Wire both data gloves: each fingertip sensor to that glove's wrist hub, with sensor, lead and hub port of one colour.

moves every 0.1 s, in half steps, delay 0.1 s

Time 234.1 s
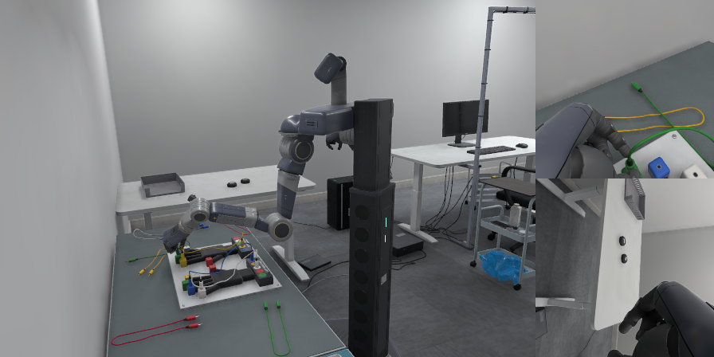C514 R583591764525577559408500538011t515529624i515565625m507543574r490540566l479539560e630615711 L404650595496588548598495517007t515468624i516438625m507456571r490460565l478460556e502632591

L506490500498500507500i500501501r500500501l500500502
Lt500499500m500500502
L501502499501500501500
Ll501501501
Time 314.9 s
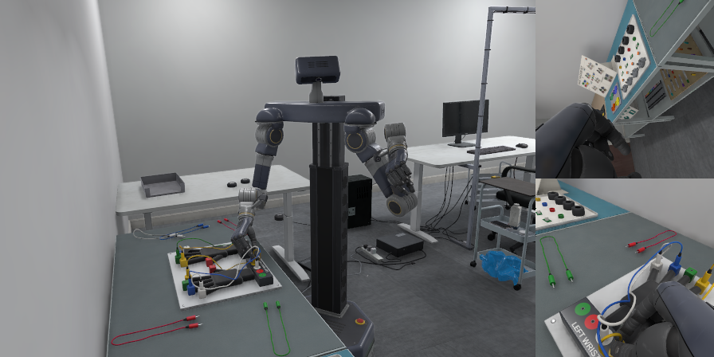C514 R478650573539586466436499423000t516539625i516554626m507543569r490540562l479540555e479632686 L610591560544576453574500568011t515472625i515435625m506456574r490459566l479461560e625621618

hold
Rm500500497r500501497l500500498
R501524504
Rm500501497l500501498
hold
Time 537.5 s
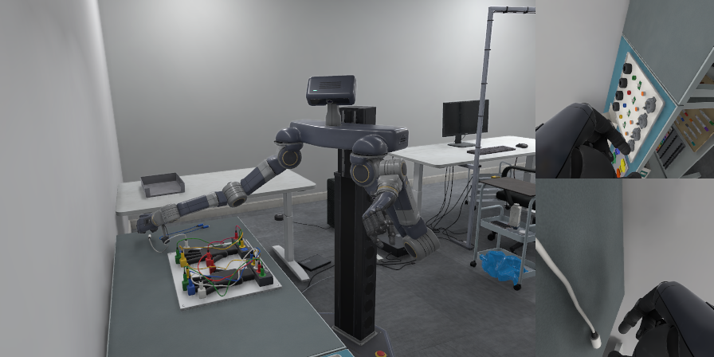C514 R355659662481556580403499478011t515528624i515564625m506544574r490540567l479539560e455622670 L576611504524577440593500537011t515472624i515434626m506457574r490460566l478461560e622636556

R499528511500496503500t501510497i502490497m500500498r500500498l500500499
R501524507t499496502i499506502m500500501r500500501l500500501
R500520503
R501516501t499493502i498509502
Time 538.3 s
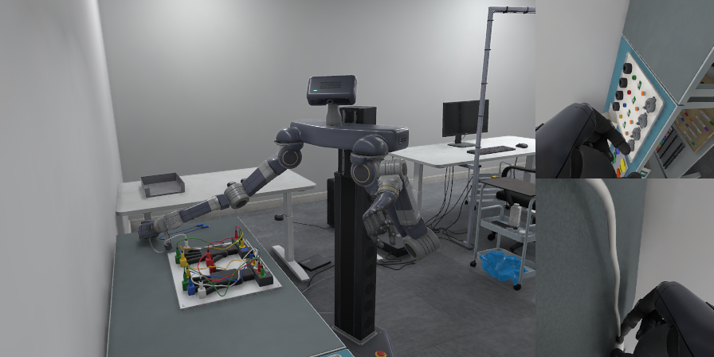C514 R355667664477555580403497475007t513531624i515562625m506543574r490540566l478539559e457624671 L576611504524577440593500537011t515472624i515434626m506457574r490460566l478461560e622636556

hold
Rt502503500i500500501
R504510502t502505500i500497500
R505512503i501496500
R504514504t502506500i501495500
Rt502506500i501494500
R504514504i501493500
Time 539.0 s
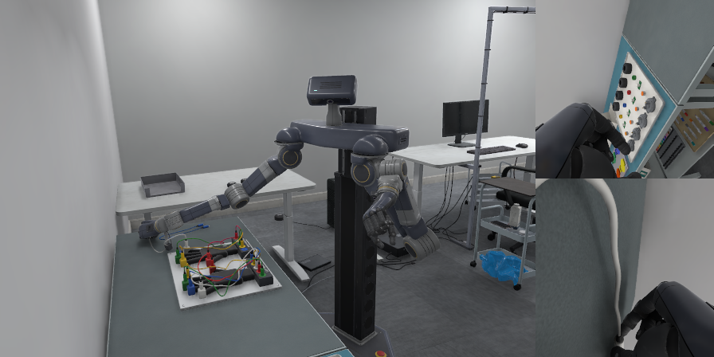C514 R355667664477555580403496475003t513534625i515561626m506543574r490540566l478539559e457624671 L576611504524577440593500537011t515472624i515434626m506457574r490460566l478461560e621636556

Rt502502499i501496499
Rt502507497i502490496m500500499r500500499
Rt503513495i503485494m500500497r500500497l501500497
Rt503516495i504481493
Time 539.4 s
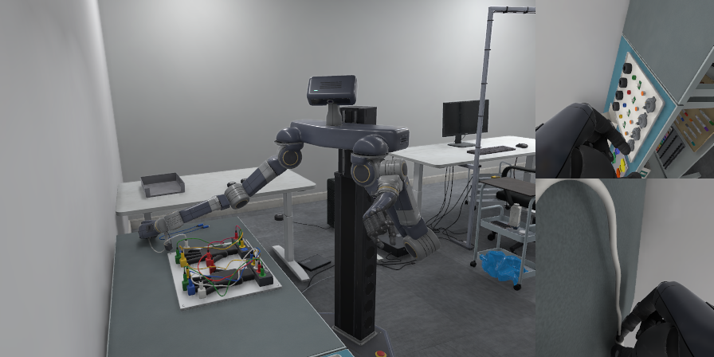C514 R355667664477555580403496475000t514537624i515560626m506543574r490540566l478539559e457624671 L576611504524577440593500537011t515472624i515434626m506457574r490460566l478461560e621636556

Rt502514495i503481493m500500497r500500497
R507512505m500500497r500500497l501500498
R508500503497500497500m500500497l501500498
R517486501m500500497r500500497l500500498e505504520
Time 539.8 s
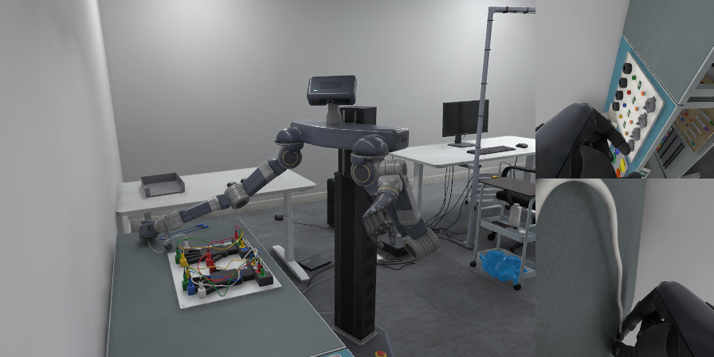C514 R355667664477555580403496474000t514539624i515560626m506544570r490540562l479540556e457625671 L576611504524577440593500537011t515472624i515434626m506457574r490460566l478461560e621636556

R530466495492498497500
R543448488485494495500t501510497i502487495m500500497r500501497l500500498
R560448484476490492500t501508497i502489496m500500497l500501498
R573452480471488488500t501510497i502487496m500500497r500501498l500501498
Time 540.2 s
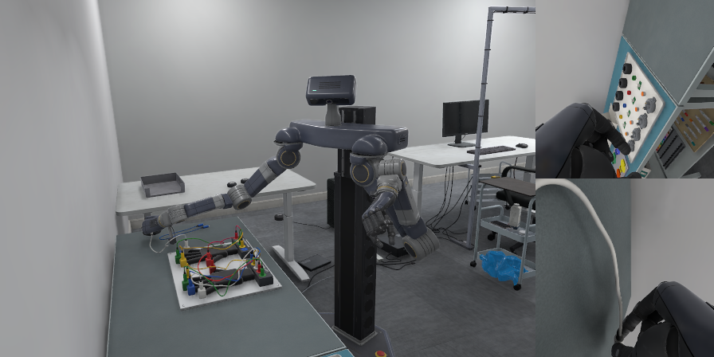C514 R359663663476559577404497473000t514538624i516559626m506544568r490540560l479540554e461628678 L576611504524577440593500537011t515472624i515434626m506457574r490460566l478461560e622636556

R578460479470486487500t502513496i502486496m500500497r500501498
R579466477470486487500t502515495i502485495m500501498l500501499
R579470477471488486500t503517494i503484494m500501498r500501499l500501499
R578472476470488484500r499501499e530518516
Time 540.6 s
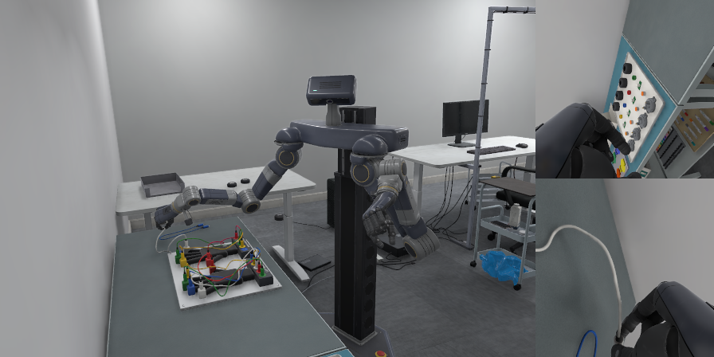C514 R377653657475578557407497463000t514537624i516558626m507544564r490541557l478541552e471636685 L576611504524577440593500537011t515472624i515434626m506457574r490460566l478461560e622636556

R578472476470486484500e526516514
R581476476471486483500r500501499e528518507
R581478476470488481500e527516503
R579478477470488481500
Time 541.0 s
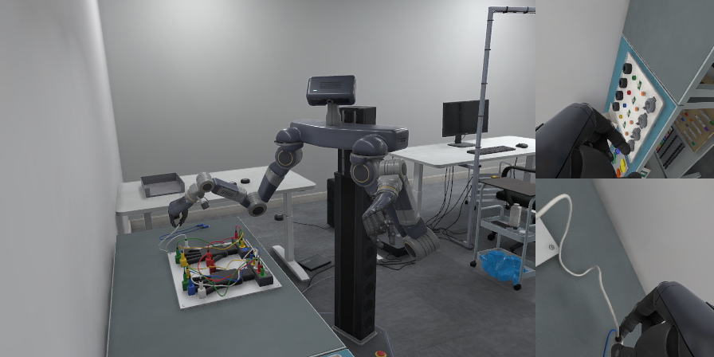C514 R394647650480591536411498454000t514537624i516558626m507545563r490542556l478542551e478640688 L576611504524577440593500537011t515472624i515434626m506457574r490460566l478461560e622636556

R578480476471486480500
R578480476471486480500
R578480476471488480500
R578484476473488479500
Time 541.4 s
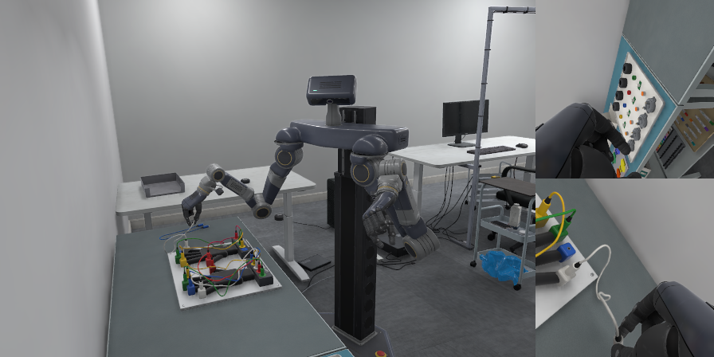C514 R412643644490599513416499445000t514537624i516558626m507545563r490543556l478542551e484644687 L576611504524577440593500537011t515472624i515434626m506457574r490460566l478461560e621636556

R578484476474486477500
R578484476473486476500
R576488475473486476500
R575490476473486476500
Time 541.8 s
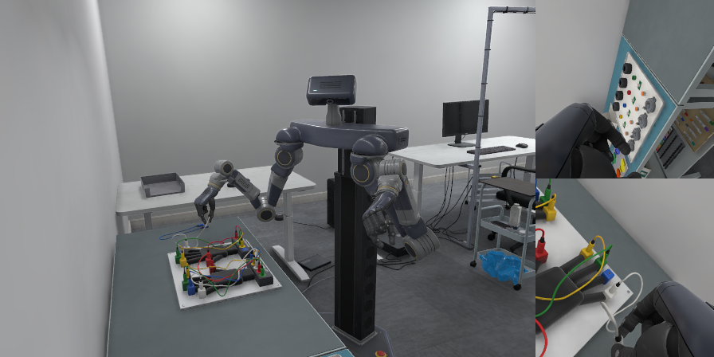C514 R430640638505600492422499437000t514537624i516558626m507545563r490543556l478542551e489647685 L576611504524577440593500537011t515472624i515434626m506457574r490460566l478461560e621636556

R574490477476488476500e526512493
R571492477476488476500e529512493
R568498477475486475500
R565506480477486475500
